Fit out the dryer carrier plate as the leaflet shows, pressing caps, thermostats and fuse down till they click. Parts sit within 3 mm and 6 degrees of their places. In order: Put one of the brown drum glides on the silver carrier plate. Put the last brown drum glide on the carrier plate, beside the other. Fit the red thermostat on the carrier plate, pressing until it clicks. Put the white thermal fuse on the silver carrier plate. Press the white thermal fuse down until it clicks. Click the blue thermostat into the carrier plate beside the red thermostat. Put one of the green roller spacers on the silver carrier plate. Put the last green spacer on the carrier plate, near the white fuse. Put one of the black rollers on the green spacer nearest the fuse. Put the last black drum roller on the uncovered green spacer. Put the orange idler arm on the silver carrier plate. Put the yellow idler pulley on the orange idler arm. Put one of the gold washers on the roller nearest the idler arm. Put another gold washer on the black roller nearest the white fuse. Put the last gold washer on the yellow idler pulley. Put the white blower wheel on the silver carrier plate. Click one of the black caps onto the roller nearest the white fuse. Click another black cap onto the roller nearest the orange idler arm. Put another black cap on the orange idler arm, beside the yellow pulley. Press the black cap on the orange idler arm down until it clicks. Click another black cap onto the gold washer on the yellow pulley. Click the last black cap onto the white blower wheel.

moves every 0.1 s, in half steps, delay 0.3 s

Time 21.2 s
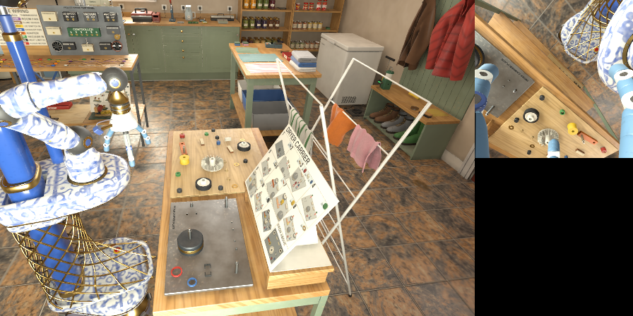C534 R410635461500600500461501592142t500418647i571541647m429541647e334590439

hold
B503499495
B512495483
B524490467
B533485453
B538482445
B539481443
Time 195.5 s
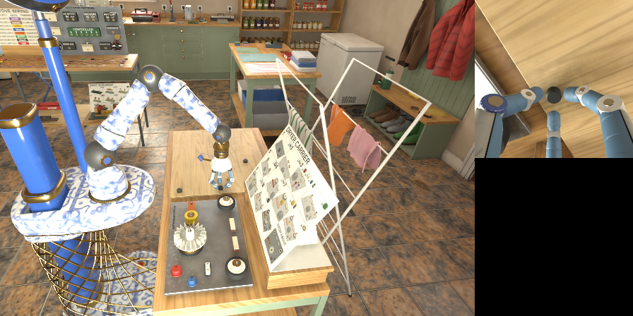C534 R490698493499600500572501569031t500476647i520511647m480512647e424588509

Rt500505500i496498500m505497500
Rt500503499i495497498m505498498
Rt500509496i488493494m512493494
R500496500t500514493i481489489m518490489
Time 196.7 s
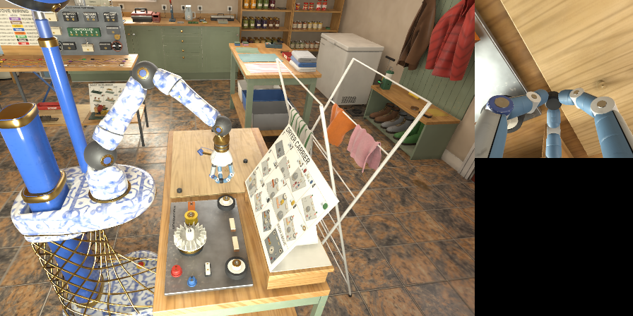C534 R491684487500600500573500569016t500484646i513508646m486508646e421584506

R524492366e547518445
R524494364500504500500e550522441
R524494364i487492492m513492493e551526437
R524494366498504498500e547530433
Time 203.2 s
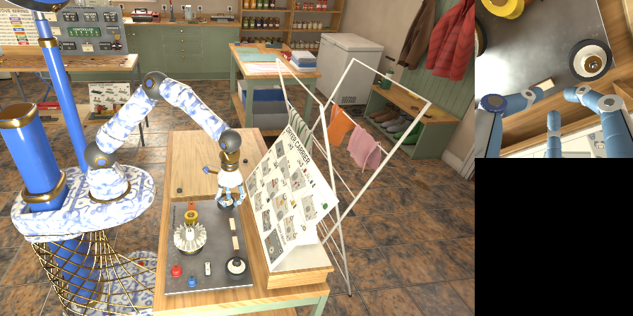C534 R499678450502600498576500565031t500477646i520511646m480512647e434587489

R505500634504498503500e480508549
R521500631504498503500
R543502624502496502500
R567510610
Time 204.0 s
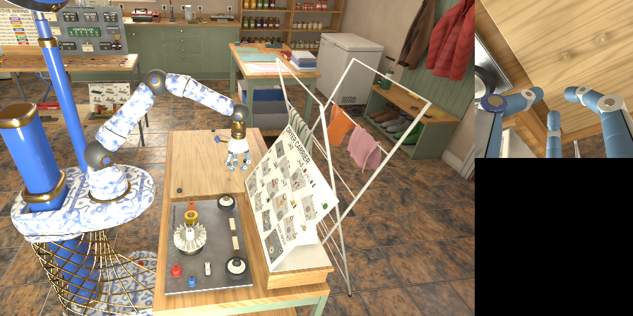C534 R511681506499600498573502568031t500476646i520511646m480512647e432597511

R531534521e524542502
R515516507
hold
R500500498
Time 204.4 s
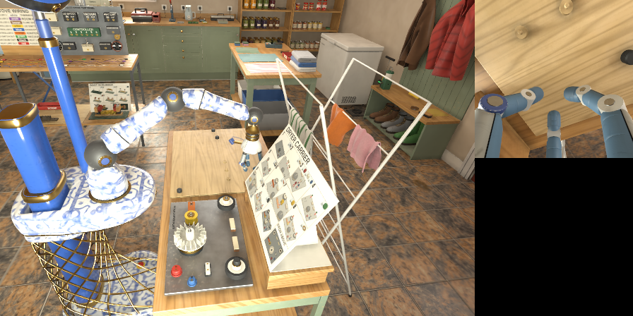C534 R522690516499600499572502569031t500476646i520511646m480512647e442609512

hold
hold
B500506500
B500517500
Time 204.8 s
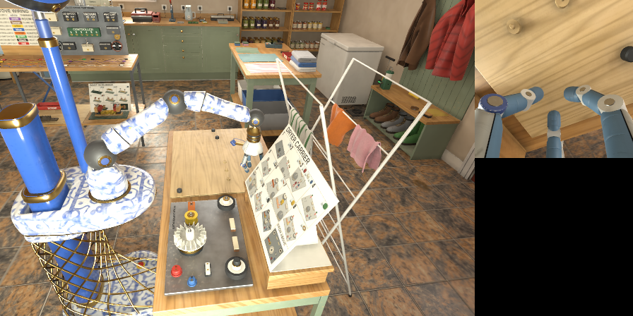C534 R523691516499600500572500569031t500476646i520511646m480512647e443612513

B500529499
B500537499
B501542500
B501544500
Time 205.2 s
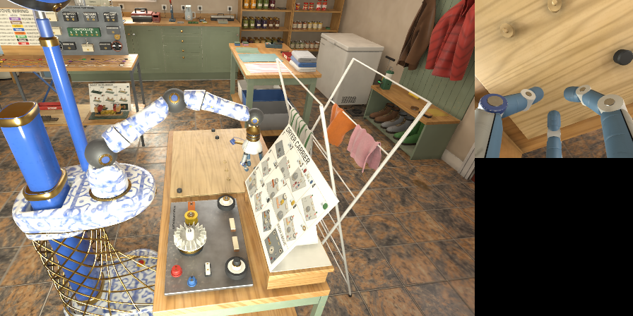C534 R522691521500600500572500569031t500476646i520511646m480512647e442612516

B500543499
B500537499
B500528500
B500516500
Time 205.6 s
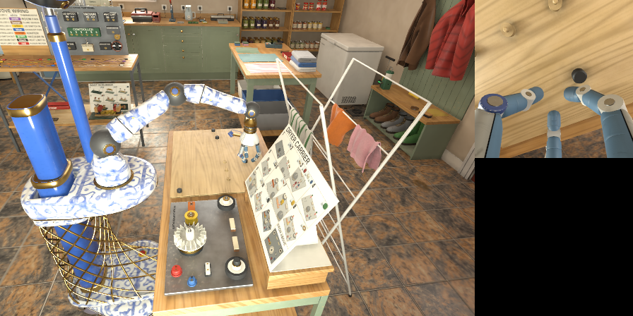C534 R520691538500600500572500569031t500476646i520511646m480512647e440612532

hold
hold
hold
hold
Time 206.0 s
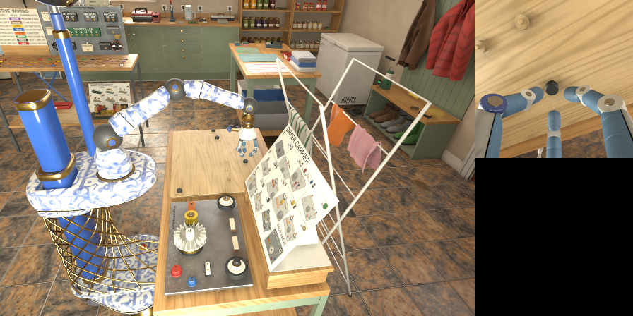C534 R518691548500600500572500569031t500476646i520511646m480512647e438612544

hold
hold
R500510498
R498520498
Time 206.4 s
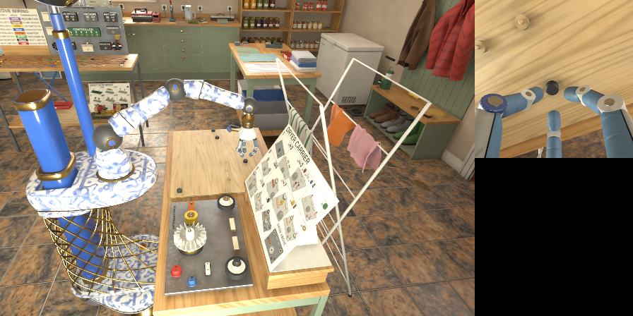C534 R518691547500600500572500569031t500476646i520511646m480512647e438612544

R498532498
R500538498
R500534498
R500522498t500502500i498499500m502498500
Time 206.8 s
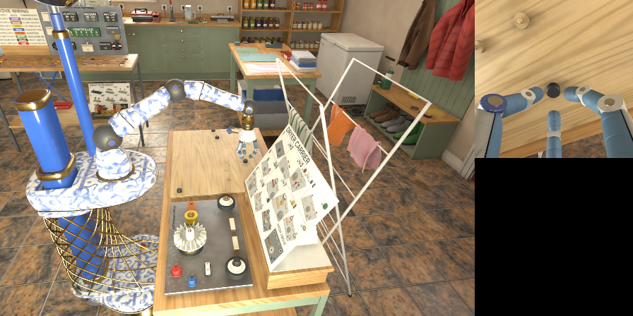C534 R518694547500600500572500569031t500476646i520511646m480512647e438612544

R498510500t500504500i496498500m504497500
Rm505497500
Rt500504500i496498500m505498500
Rt500504500i496498500
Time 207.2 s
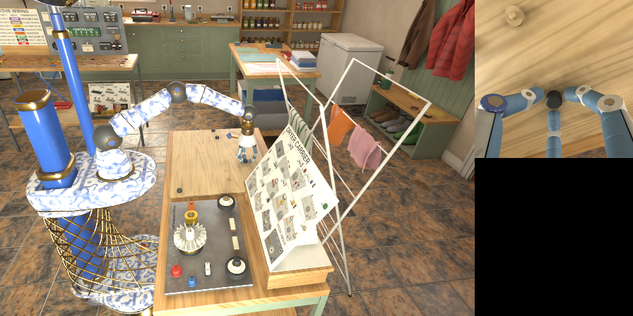C534 R518700547499600500572500569029t500477646i520511646m481511647e439615545

Rt500503499i496498498m504498498
Rt500508496i489494494m511493493
Rt500513494i483490490m518490489
R500496500t500512494i485491491m516491490
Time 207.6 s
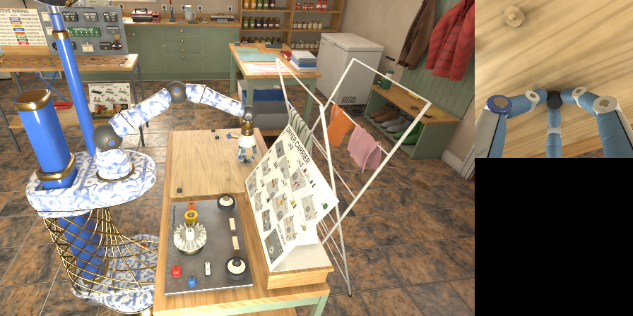C534 R518700547500600500572500569020t500482646i516509647m485509647e439615545

R500480500t500513494i483490490m518490490
R499460496500502500500t500513493
R493432483500506500500
R485416465500508500500t500509496i488493494m511494494
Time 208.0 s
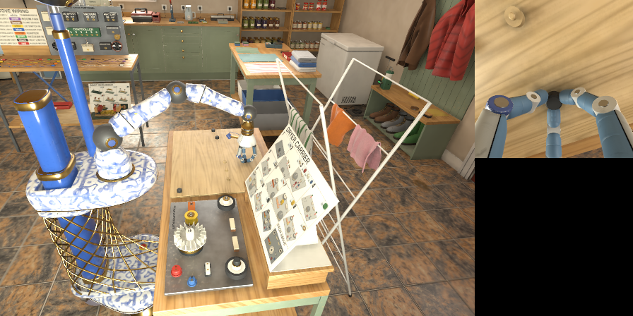C534 R518700547500600500572500569016t500483646i514508645m487507645e439615545

R472430433500508500500m512494494e472444483
R461460405500508500500t500511495i486492492m514492492
R451480387500510502500t500512494i484491491m516491491
R449488378500510502500i483491490m516491490
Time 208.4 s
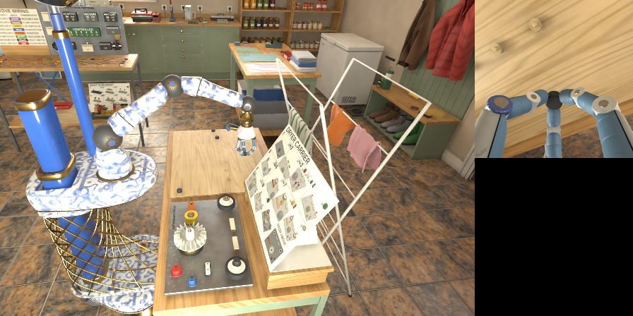C534 R516685542500600500575500566016t500483645i514508646m487507646e436607542

R449494374500510502500i484491491m516491491
R452496373498510502500e488468462
R458496374498510502500e496478463
R464494373500512502500e505484456
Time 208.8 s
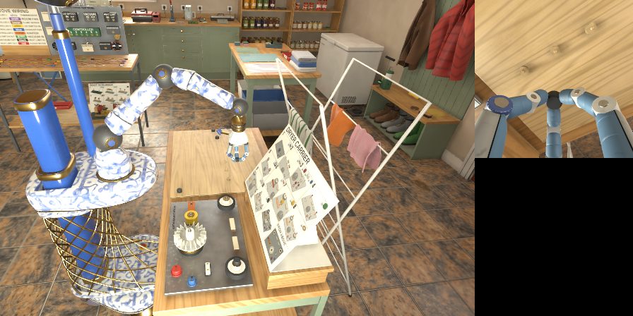C534 R506681518501600501579499561016t500483646i514508645m487507646e430595536

R472494370500512502500e513492447
R479494369498510502500m515492491e519500444
R487494380498508500500e523508447
R493494395498508500500e524510451
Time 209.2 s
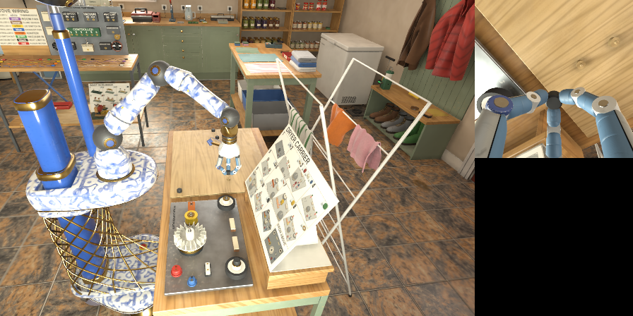C534 R496680487500600501585499553016t500483646i514508645m487507646e429589524

R498496423498506500500e520512463
R499498453500504500500
R501498480
hold
